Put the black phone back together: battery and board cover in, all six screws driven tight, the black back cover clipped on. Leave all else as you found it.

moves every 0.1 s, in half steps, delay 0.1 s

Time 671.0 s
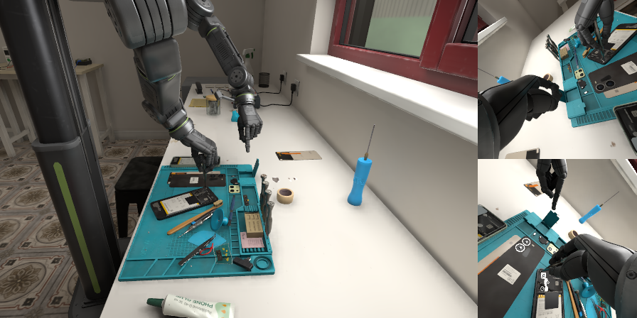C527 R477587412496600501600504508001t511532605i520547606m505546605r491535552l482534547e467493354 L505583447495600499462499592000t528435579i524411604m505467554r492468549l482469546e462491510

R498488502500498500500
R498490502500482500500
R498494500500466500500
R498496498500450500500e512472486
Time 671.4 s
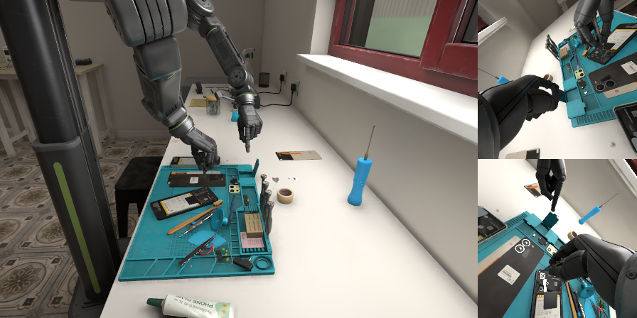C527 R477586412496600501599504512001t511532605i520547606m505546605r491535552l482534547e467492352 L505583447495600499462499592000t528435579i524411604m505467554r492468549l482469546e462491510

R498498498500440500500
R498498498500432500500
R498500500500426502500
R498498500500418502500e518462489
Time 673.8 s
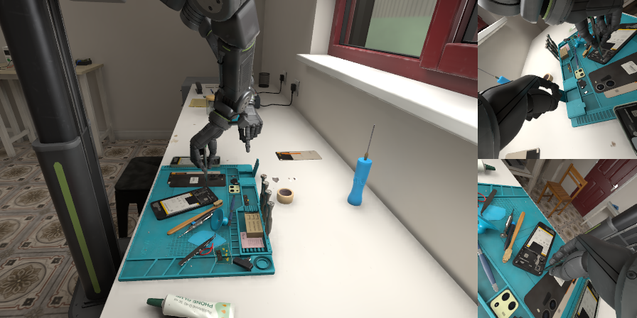C527 R478586412506600500411505455001t511532605i520547606m505546605r491535552l482534547e492483381 L506583447495600499462499592000t528435579i524411604m505467554r492468549l482469546e462491510

R497498504500444500500
R497498504498460498500
hold
hold
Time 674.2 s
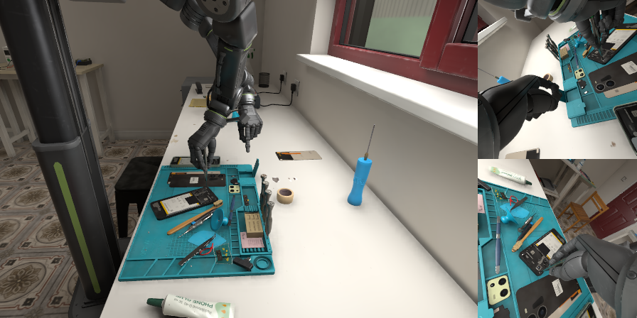C527 R478586412506600502428506431001t511532605i520547606m505546605r491535552l482534547e493483385 L506583447495600499462499592000t528435579i524411604m505467554r492468549l482469546e462491510

hold
hold
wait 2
R496500501
R494502501
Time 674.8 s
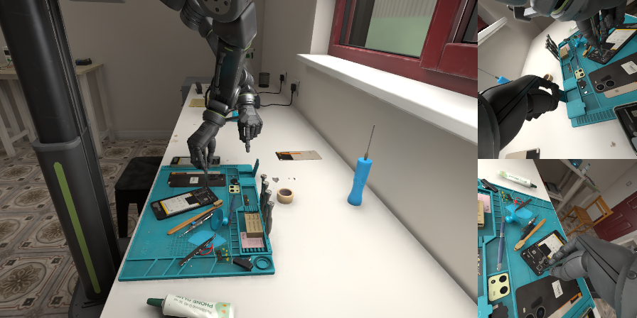C527 R478586412506600502429506430001t511532605i520547606m505546605r491535552l482534547e493483385 L506583447495600499462499592000t528435579i524411604m505467554r492468549l482469546e462491510

R494504501
R494504501
R496504501
R498504502
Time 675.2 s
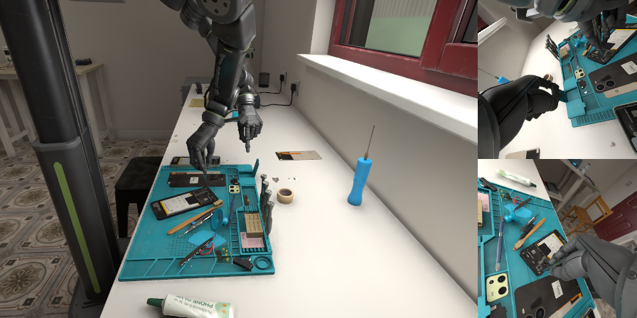C527 R478587412506600502429506430001t511532605i520547606m505546605r491535552l482534547e493484385 L506583447495600499462499592000t528435579i524411604m505467554r492468549l482469546e462491510

hold
hold
R498500500502500498500
hold
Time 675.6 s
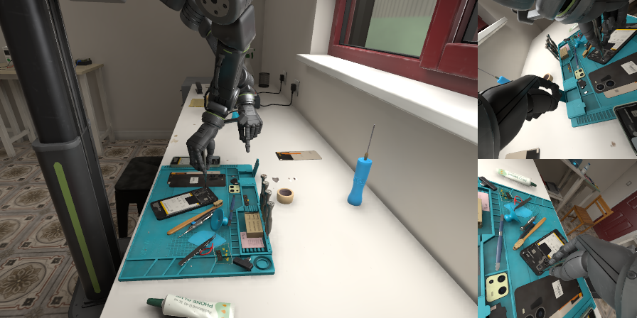C527 R478587412507600502429506430001t511532605i520547606m505546605r491535552l482534547e493484386 L506583447495600499462499592000t528435579i524411604m505467554r492468549l482469546e462491510

R498500500
hold
hold
hold
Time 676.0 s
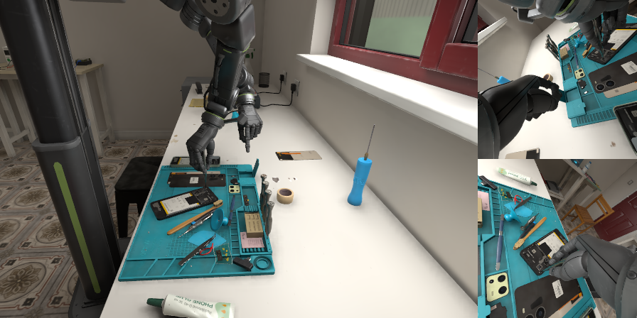C527 R478587412507600503429507430001t511532605i520547606m505546605r491535552l482534547e493484385 L505583447495600499462499592000t528435579i524411604m505467554r492468549l482469546e462491510

hold
hold
hold
R498496502
R498494502
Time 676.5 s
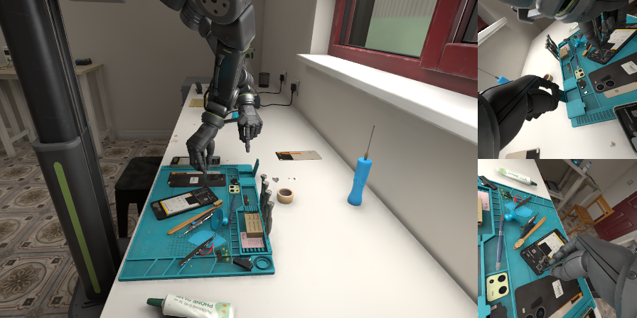C527 R478587412507600503429507430001t511532605i520547606m505546605r491535552l482534547e493484385 L505583447495600499462499592000t528435579i524411604m505467554r492468549l482469546e462491510

R498492502
hold
R500494500
hold
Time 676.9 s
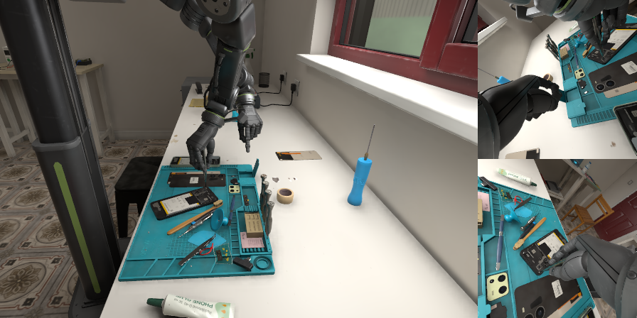C527 R478586412507600503429507430001t511532605i520547606m505546605r491535552l482534547e493483385 L506583447495600499462499592000t528435579i524411604m505467554r492468549l482469546e462491510

Rt502505498i500497499
R498500502
hold
hold
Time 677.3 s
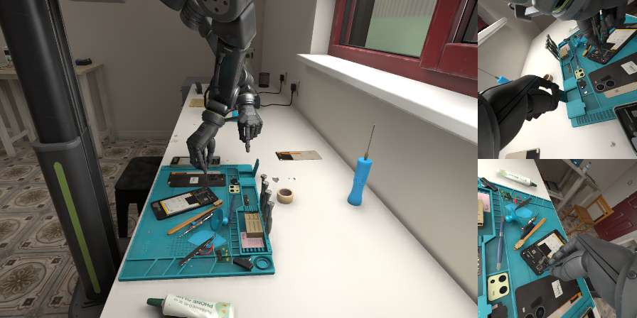C527 R478586412507600503429507430001t512532605i521547606m505546605r491535552l482534547e493483385 L506583447495600499462499592000t528435579i524411604m505467554r492468549l482469546e462491510

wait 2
R498500502
R498502502
R498504502
R498504502
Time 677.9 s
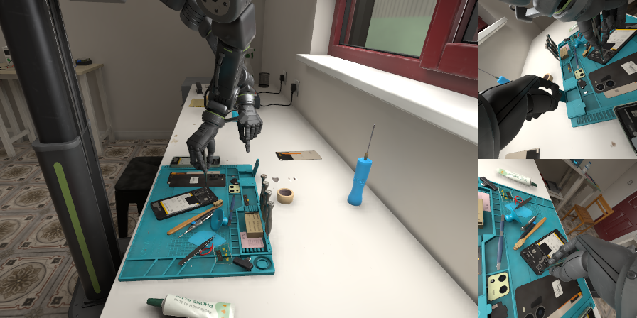C527 R478587412507600503429507430001t512532604i521546606m505546605r491535552l482534547e493484385 L506583447495600499462499592000t528435579i524411604m505467554r492468549l482469546e462491510

R498504502
hold
hold
hold
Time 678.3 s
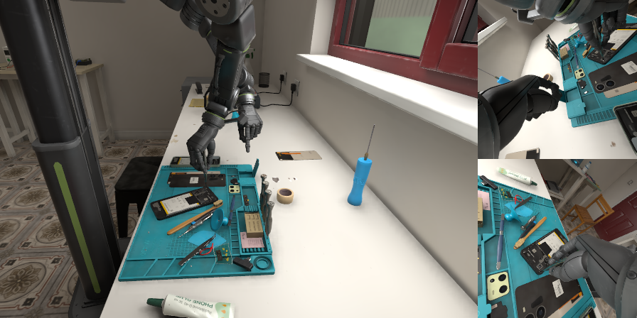C527 R478587412507600503429507430001t512532604i521546606m505546605r491535552l482534547e493484385 L505583447495600499462499592000t528435579i524411604m505467554r492468549l482469546e462491510

hold
hold
hold
hold
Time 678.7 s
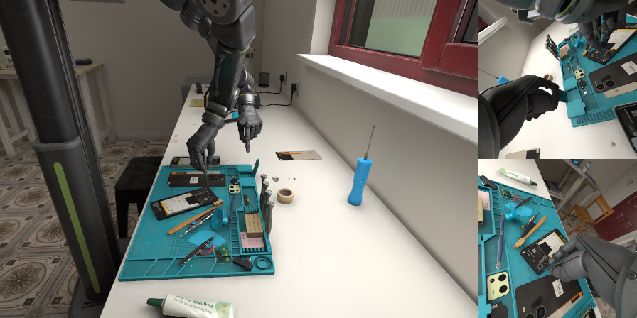C527 R478587412507600503429507430001t512532604i521546606m505546605r491535552l482534547e493484385 L506583447495600499462499592000t528435579i524411604m505467554r492468549l482469546e462491510

Rt501508498i498496498m500497499r500500499l500500499
Rt501509497i498495498r500500498l500500498
R498502500
Rt501508497i499496498r500501498
Ri499495498
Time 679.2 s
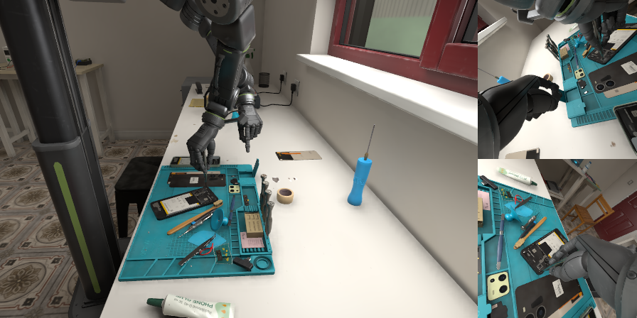C527 R478587412507600503429507430001t512533604i520547606m505546605r491535550l482534545e493484385 L505583447495600499462499592000t528435579i524411604m505467554r492468549l482469546e462491510

R498502500498502500500l500501499
R498502500498508500500r500500499
R498502502500514500500
R498502500500524500500
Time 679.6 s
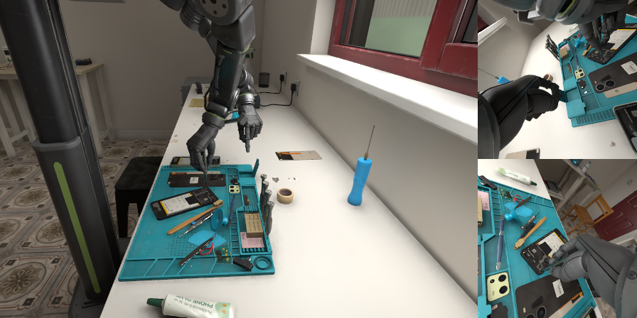C527 R478588412507600502427506431001t511533604i521546605m505545605r492535549l482535544e493484385 L505583447495600499462499592000t528435579i524411604m505467554r492468549l482469546e462491510

R498502500500530500500
R498502500500534500500
R498502502500536500500
R498502500500536500500
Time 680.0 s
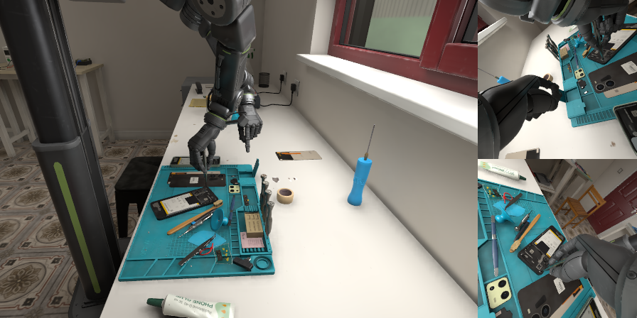C527 R478588412507600501418506444000t511533604i521546605m505545605r492535549l482535544e492485382 L505583447495600499462499592000t528435579i524411604m505467554r492468549l482469546e462491510

R500502500500536500500
R500502500500536500500
R500502500500536500500
R498502502500536500500
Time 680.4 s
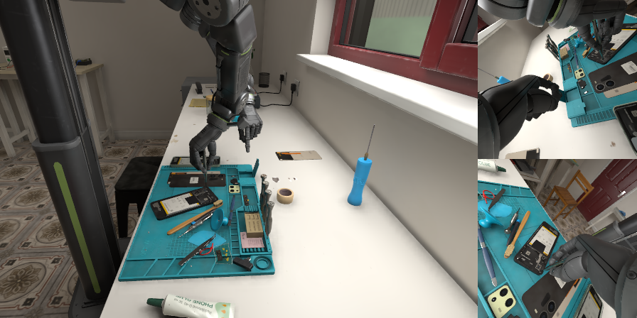C527 R478588412507600500408506461000t511533604i521546605m505546605r492535549l482535544e491485379 L505583447495600499462499592000t528435579i524411604m505467554r492468549l482469546e462491510

R498502500500536500500
R498502500500536500500
R498502500500536500500
R498502500500536500500
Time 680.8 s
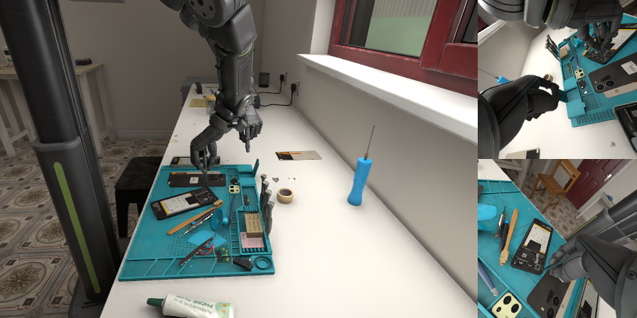C527 R478588412507600498402506480000t510533604i520545605m505546605r492535549l482535544e489485375 L505583447495600499462499592000t528435579i524411604m505467554r492468549l482469546e462491510

R498502500500538500500
R498502500500536500500
R498502500500536500500e494498485
R498502500500536500500
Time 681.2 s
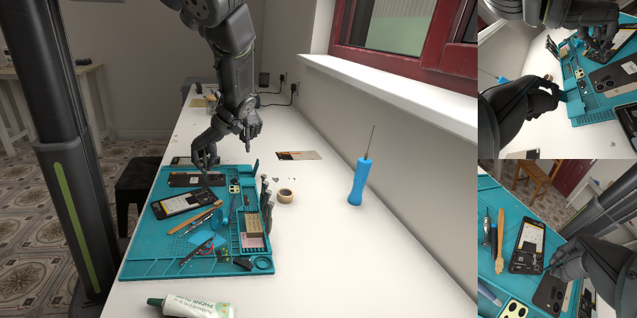C527 R478588412506600497400506500000t510533604i520545605m505546605r492535549l482535544e488485372 L505583447495600499462499592000t528435579i524411604m505467554r492468549l482469546e462491510

R498502500500536500500
R498500500498538500500
R498500502500536500500
R498502500500536500500
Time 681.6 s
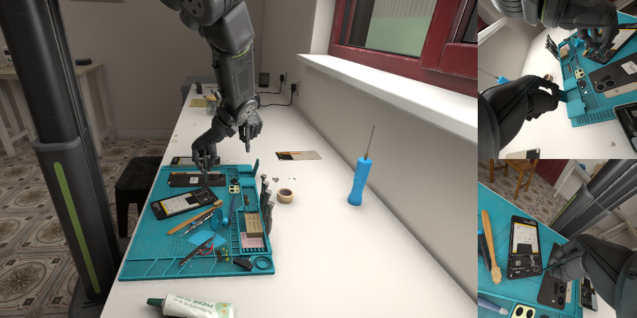C527 R478588412505600496402506519000t510533604i520545605m505546605r492535549l482535544e486485369 L506583447495600499462499592000t528435579i524411604m505467554r492468549l482469546e462491510

R498502500500536500500
R498502500500536500500
R498502500500536500500
R498502500500538500500
